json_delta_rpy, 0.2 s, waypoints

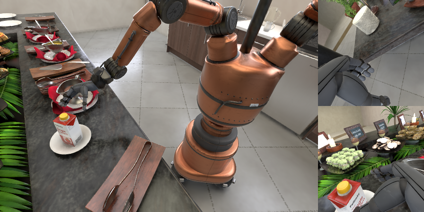R 416 -717 142, 84 -12 -53, -17 -98 -4, 81, tips 13 -11 103, 18 88 105, 3 90 105, -10 90 102. L 491 108 289, -1 0 -100, -91 42 0, 53, tips 13 -6 104, 17 -72 105, 4 -72 105, -11 -73 102. Camera 860 -376 564, -76 -3 -65, -10 99 6

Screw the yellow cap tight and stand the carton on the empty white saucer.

{"right": {"position": {"x": -21.3, "y": 2.6, "z": 29.5}, "rotation": {"roll": 0.1, "pitch": 0.0, "yaw": 0.1}, "thumb": {"thumb_x": -0.2, "thumb_y": -0.8, "thumb_z": 0.1}, "index": {"index_x": 0.0, "index_y": 1.5, "index_z": -0.6}, "middle": {"middle_x": 0.1, "middle_y": 0.2, "middle_z": 0.0}, "ring": {"ring_x": 0.1, "ring_y": 0.0, "ring_z": 0.0}}, "left": {"position": {"x": 0.3, "y": 0.1, "z": 0.1}, "thumb": {"thumb_x": 0.5, "thumb_y": 0.2, "thumb_z": 0.1}, "index": {"index_x": 0.4, "index_y": -0.7, "index_z": 0.1}, "middle": {"middle_x": 0.1, "middle_y": -0.5, "middle_z": -0.1}, "ring": {"ring_x": 0.0, "ring_y": -0.1, "ring_z": 0.0}}}
